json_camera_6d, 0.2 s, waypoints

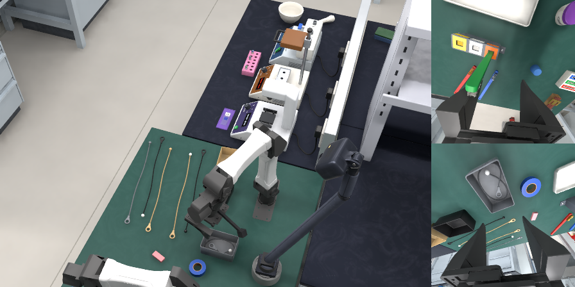R -8 285 1727, -26 53 81, -48 65 -58, 75. L -288 502 1558, -2 63 78, -24 75 -61, 75. Camera 1658, 1 -63 -77
{"right": {"position": [-0.008, 0.285, 1.727], "rotation": [0.836, 0.541, -0.091, -0.485, 0.651, -0.584], "gripper": 0.075}, "left": {"position": [-0.288, 0.502, 1.558], "rotation": [0.970, 0.204, -0.135, -0.243, 0.753, -0.612], "gripper": 0.075}}

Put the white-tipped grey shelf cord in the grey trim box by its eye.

{"done": true}
